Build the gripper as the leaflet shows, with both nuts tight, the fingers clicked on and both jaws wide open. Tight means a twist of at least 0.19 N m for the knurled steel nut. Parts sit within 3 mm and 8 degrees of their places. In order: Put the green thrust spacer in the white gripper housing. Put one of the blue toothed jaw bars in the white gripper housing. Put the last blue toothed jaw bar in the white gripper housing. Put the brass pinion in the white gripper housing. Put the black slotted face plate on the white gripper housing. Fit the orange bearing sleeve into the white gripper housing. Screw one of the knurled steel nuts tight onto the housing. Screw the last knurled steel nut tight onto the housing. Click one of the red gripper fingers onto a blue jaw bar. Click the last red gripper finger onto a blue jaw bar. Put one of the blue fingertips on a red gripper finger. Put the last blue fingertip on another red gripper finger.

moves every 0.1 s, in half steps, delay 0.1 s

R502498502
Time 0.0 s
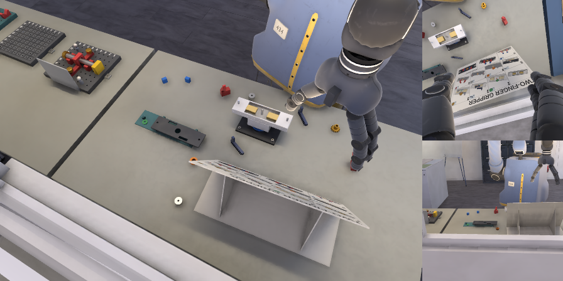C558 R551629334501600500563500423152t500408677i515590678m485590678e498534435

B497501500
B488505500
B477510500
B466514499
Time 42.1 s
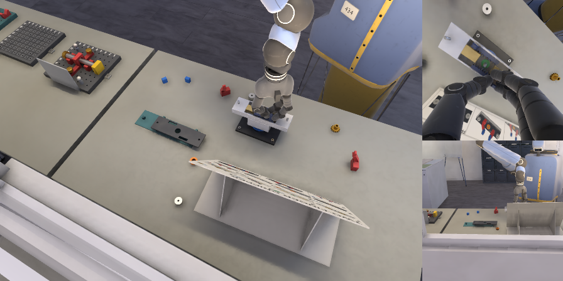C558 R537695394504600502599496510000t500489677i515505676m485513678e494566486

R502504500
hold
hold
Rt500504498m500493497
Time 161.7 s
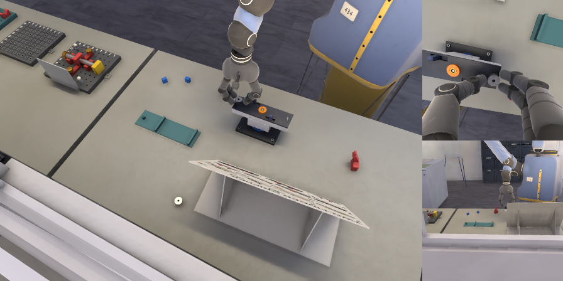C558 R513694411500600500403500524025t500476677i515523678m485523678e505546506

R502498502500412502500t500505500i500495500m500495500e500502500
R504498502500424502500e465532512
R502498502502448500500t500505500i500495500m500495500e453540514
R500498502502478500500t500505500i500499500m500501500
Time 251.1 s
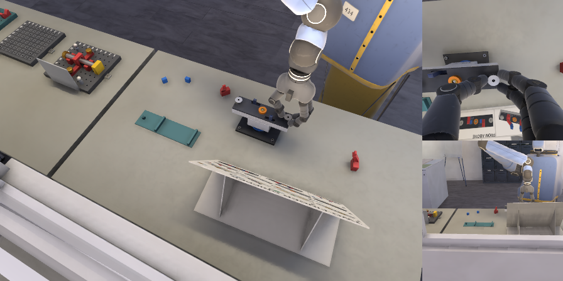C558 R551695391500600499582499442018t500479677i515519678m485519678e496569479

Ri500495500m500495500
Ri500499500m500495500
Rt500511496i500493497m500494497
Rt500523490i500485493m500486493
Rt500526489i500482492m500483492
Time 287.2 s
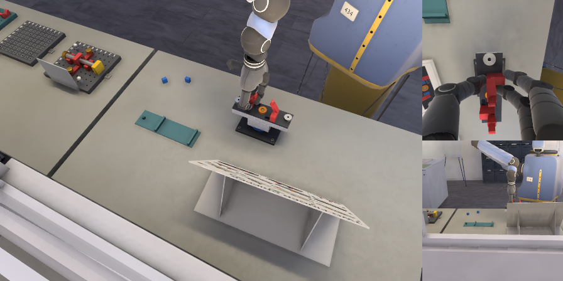C558 R523694407503600504554495584021t500477675i515532679m485510674e488568502

R502500502t500497500i500504500m500506501
Rt500491501i500505499m500519503
Rt500490501i500501499m500524504
Rt500493501i500498499m500524503
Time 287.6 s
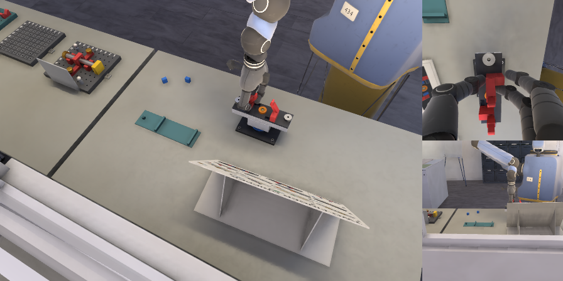C558 R523694407503600505554495584036t500471676i515536679m485521675e488568502

Ri500497500m500517502
R504492500m500502501
R504474500m500495501
R502448502t500503501i500496500m500496500
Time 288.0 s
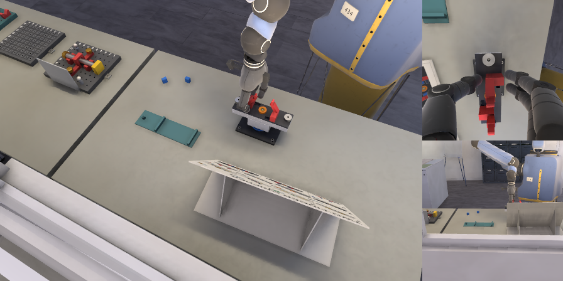C558 R523693408503600505554494584048t500466676i515534678m485539678e488567502

R493420511t500510501i500488500m500491500e519462538
R479406523t500510500m500487500e521456556
R451434548498500500500t500506500i500494500m500488500e503478578
R424476572498498500500t500504499i500497499m500498499e483504597
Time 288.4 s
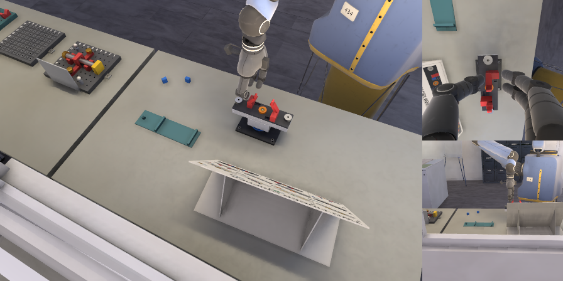C558 R520678410503600504554495584031t500474677i515525679m485530678e492561510

R410506585t500510497i500492498m500495498e476522600
R410516585498498502500t500501500i500499500m500498500e477528595
R413524581t500498501e477532591
R417530581498498504500e480536587
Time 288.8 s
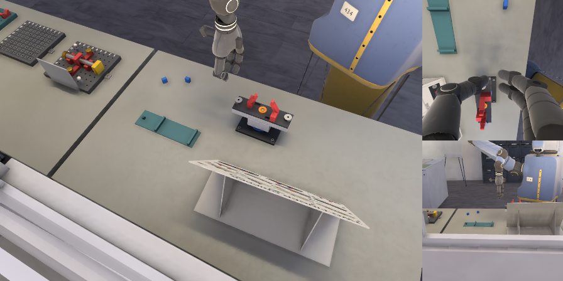C558 R499678429503600502553497585019t500480676i515520678m485522678e486565537

R417538581e482542583
R417544579500498502500t500499500e481548579
R420552574498498502500e481552573
R424562572498498504500e482554567
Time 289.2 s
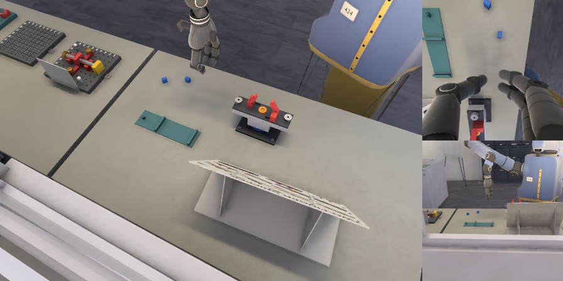C558 R482686445502600500552499586022t500477677i515522678m485522678e484572551

R435566562e482552555
R449568548e482550538
R466562532500498502500e485542524
R480554519e487534512
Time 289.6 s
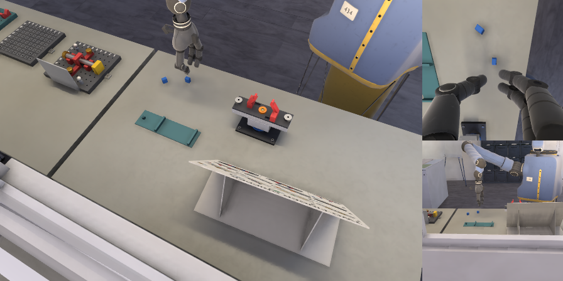C558 R466702460501600499551500586023t500477677i515522678m485522678e479585565

R493540509e488526503
R500528502e490518501
R502514500
hold
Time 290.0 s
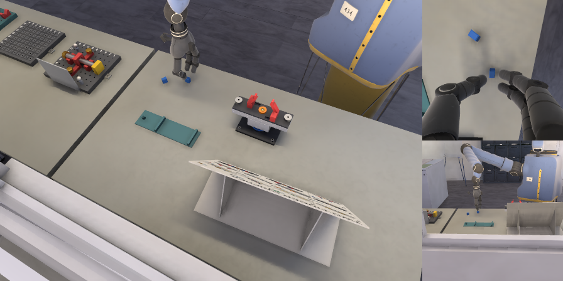C558 R464710461501600499550500586023t500477677i515522678m485522678e478588565

R502500500
R502498500
hold
hold
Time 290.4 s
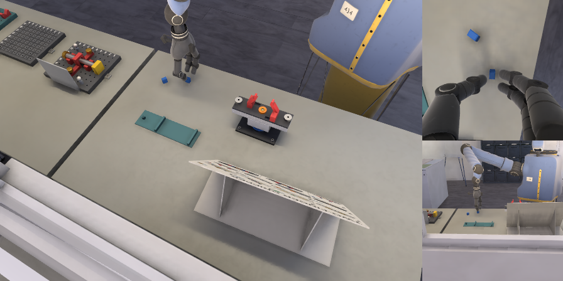C558 R464711462501600499550500586023t500477677i515522678m485522678e478589565

hold
R502504498
R500514498e488530503
R498522498e483546506
R500526500e485540506
R502522500e490522501
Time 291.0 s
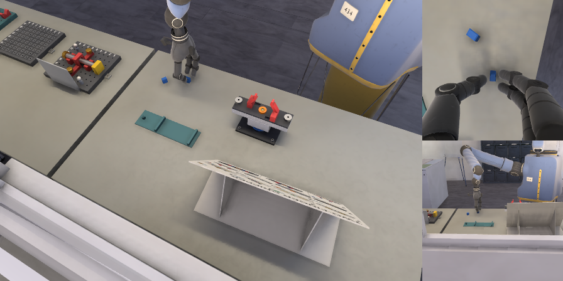C558 R463715461501600499550500586023t500477677i515522678m485522678e475595565

R504514500
R504504498
R502500500
R502500500
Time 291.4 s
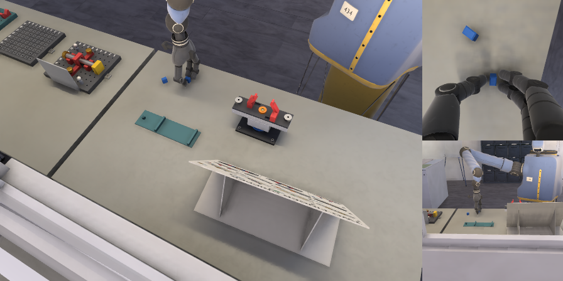C558 R464719461501600499550500586023t500477677i515522678m485522678e474596564

hold
hold
Rt500505500i500495500m500495500
hold
Rt500505500i500495500m500495500
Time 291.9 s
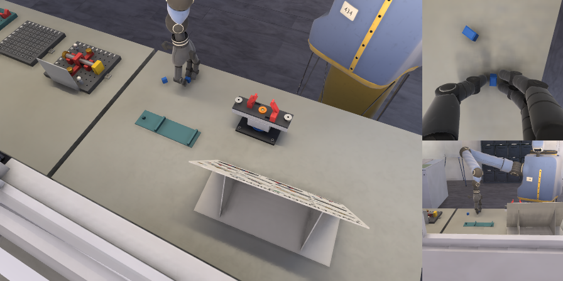C558 R463719461501600499550500586021t500478677i515521678m485521678e474596564

Rt500505500i500495500m500495500
Rt500505500i500495500m500495500
Rt500502500i500495500m500495500
Rt500502499i500498499m500498499
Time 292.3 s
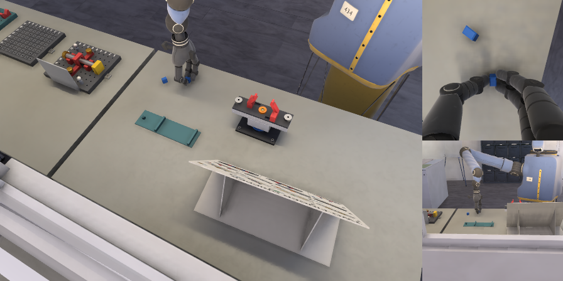C558 R463719461500600499550500586010t500483677i515515679m485515679e474596564

Rt500506497i500496498m500496498
Rt500510496i500494497m500494497
Rt500511496i500493497m500493497
hold
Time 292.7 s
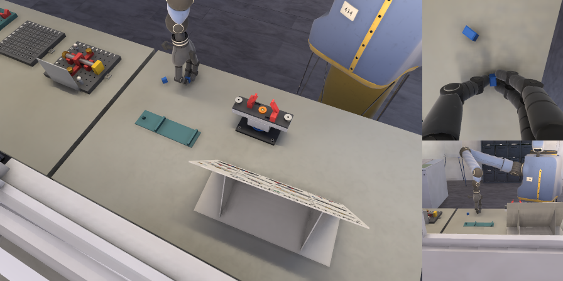C558 R463719461501600499550500586008t500484676i515514678m485514678e474596564

Rt500506498m500498500
Ri500492497
Ri500491497
hold
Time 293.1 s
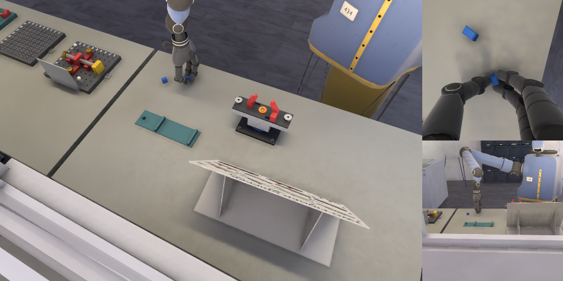C558 R463719461501600499550500586003t500487676i515515678m485510677e474596564

R504484500
R504462500500502502500
R513432490500508502500
R529406476500518500500e515458494
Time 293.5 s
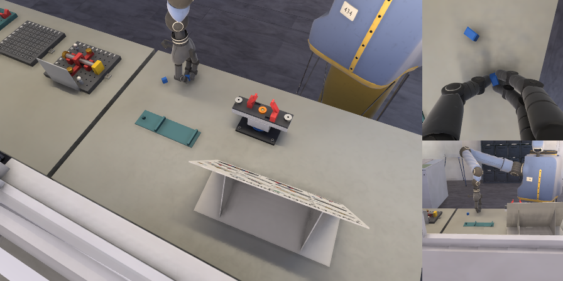C558 R464714461500600499552501586003t500487676i515515678m485510677e476593565

R546398462500530500500e518448480
R558402449500540500500t500507496i500490496e516450464
R569414439500546498500e512454450
R574426433500552498500t500508497i500489496m500498499e517442440
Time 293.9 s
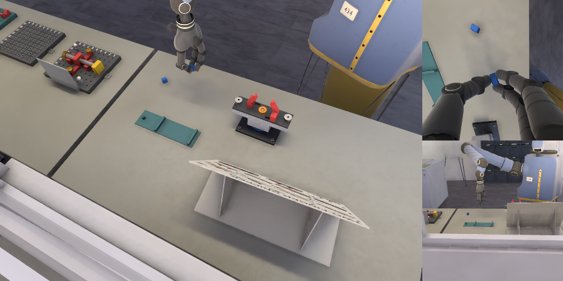C558 R474693452499600499571501570003t500487675i515515678m485510677e480581558

R578434428500554498500e526430432
R584440425500556498500e526442428
R588446425500560498500e517462427
R587454423500560498500e515468424
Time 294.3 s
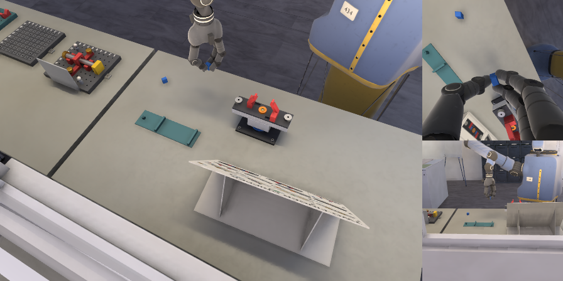C558 R489680438499600499591501540003t500487676i515515678m485510677e484570546

R587460421498562498500e531448420
R589466419498562498500e534450417
R589472421498560498500e522474419
R582484428498556496500e511496422
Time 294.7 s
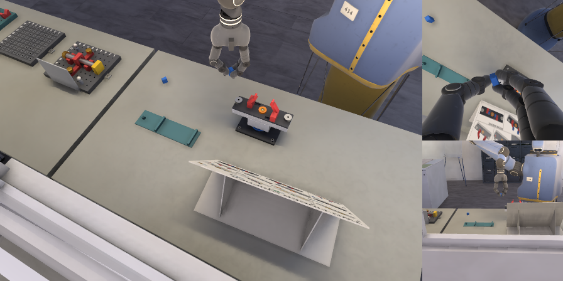C558 R511671419499600499599501489003t500487676i515515678m485510677e492558523

R567496440498548496500e506504433
R553506451498536498500
R538512467500524498500
R522516481500514498500m500499500
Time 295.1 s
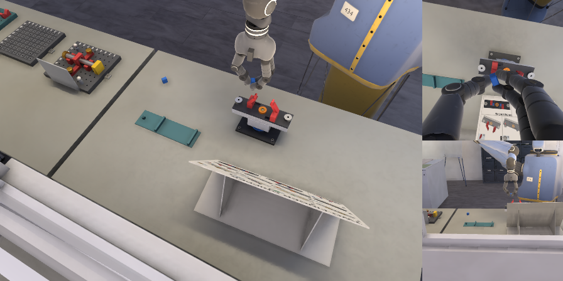C558 R524671406500600499590500457003t500487676i515515678m485510677e494558509

R511516493498506500500t500506498m500501501
R506510497498502500500t500505498i500491496m500502501
R504502500
Ri500491497
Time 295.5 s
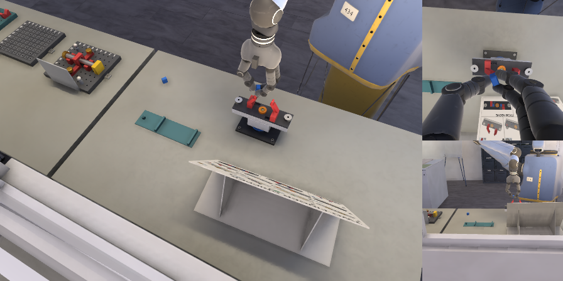C558 R526674405500600499588500453004t500487676i515515678m485511677e493560508

Rm500499500
hold
hold
Ri500490496
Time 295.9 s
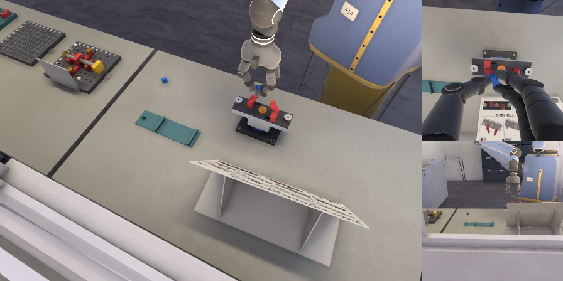C558 R526674405500600499588500453004t500487676i515515678m485511678e493560508

hold
hold
R502498500500506498500
R502500500500512498500
R500500500500518496500
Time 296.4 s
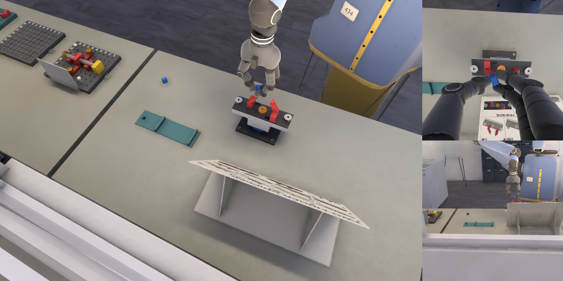C558 R526674405501600499587499450004t500487676i515514678m485511678e492560508

R500500500500522496500
R498502502500524496500
R500502502497526494500e486516514
R500502500497526494500
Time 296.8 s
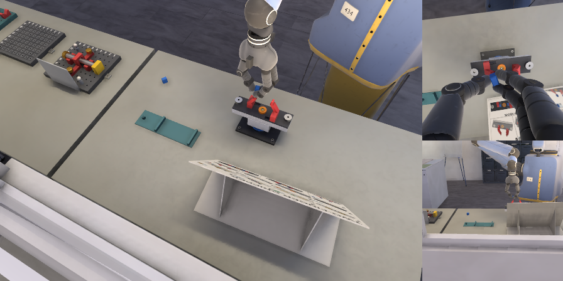C558 R525675405504600498575495434004t500487676i515514678m485511678e489563510

R500500500500526496500
R500500500500520496500
R502500500498514496500
hold
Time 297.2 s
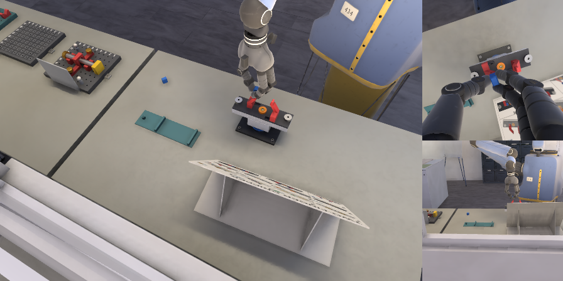C558 R524676405507600496564492424004t500487676i515514678m485511678e487566512

R502498500500502500500
hold
hold
hold
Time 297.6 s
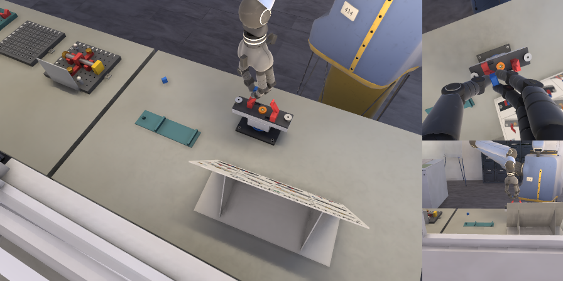C558 R524676405507600496563492423004t500487676i515514678m485511678e487566512

R502498502500502502500
R504500500
R504504500
R502510500
R502512500
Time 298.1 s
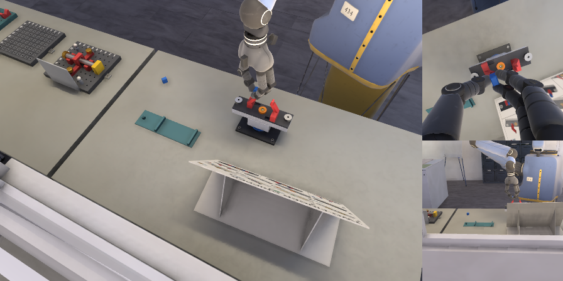C558 R524677405506600496563493422004t500487676i515514678m485511678e487567512

R504512500
R504512500
R504512500
hold
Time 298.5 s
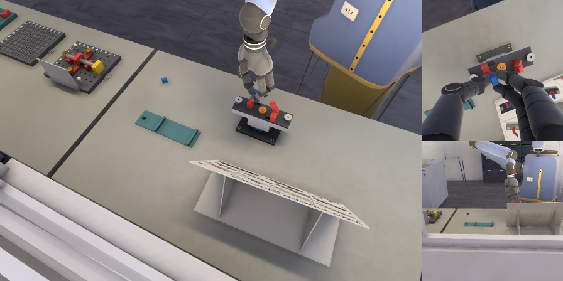C558 R524680405506600496563493422004t500487676i515514678m485511678e486568511

R502500500t500506498i500489496
hold
hold
Rt500505498i500492497
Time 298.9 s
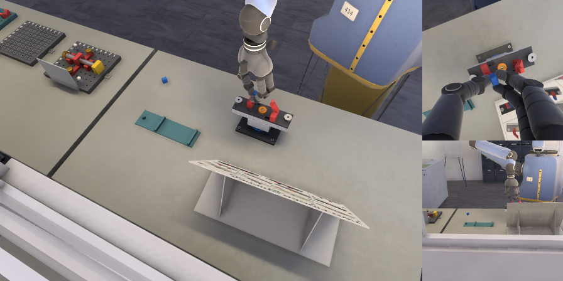C558 R524681405506600496563493422004t500487676i515514678m485511678e485569511

Rt500502499i500497499
Rt500499500i500501500m500501500
Rt500498500i500502500m500503500
Rt500496500i500503500m500504500
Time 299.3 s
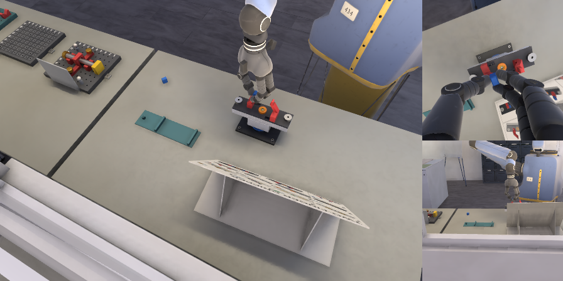C558 R524681405506600496563493422006t500486676i515516678m485511678e485569511

Rt500496500i500504500m500505500
Rt500493500i500507500m500508500
Ri500504499
Ri500502500m500505501
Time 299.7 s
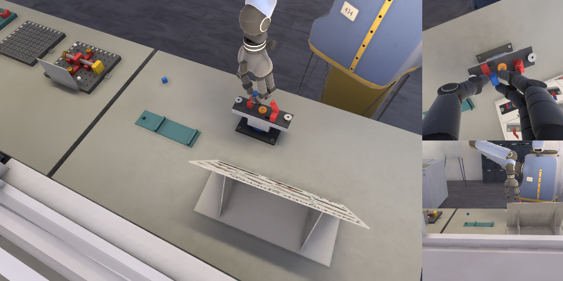C558 R524681405506600496563493422018t500480676i515521678m485518678e485569511

Rt500498500
hold
Rm500501500
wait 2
R504494500t500497501i500503500m500503500
R504474500t500497500e509486509
R497452504500498500500
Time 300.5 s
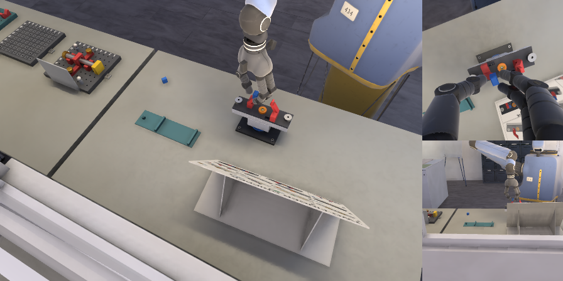C558 R524680405507600496563493422026t500475677i515523678m485523678e486567511

R467444528500488502500t500499500
R432454551500474504500e501486572
R409476565500468504500e496496581
R401498568500466504500e491508578
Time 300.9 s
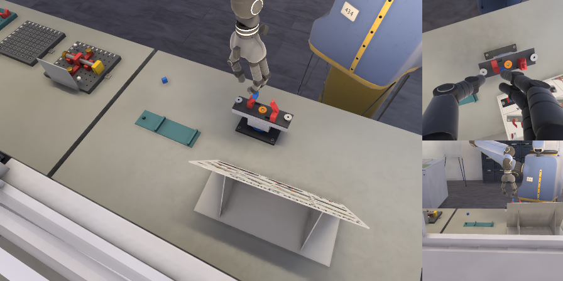C558 R514670413505600496572493431029t500474677i515525678m485525678e487564526

R399512569500464504500e489516572
R401518566500466504500e490518566
R401522566501466506500e489522562
R403528568503466506500e491524556
